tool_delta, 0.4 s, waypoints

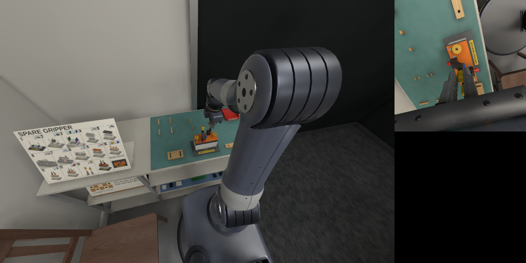R 79 513 448, -1 100 4, 22 4 -98, 13. Base. Head -13 52. Camera 733, 1 79 62, 100 -1 0

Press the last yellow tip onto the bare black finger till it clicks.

R500501515500500500490 B500500500
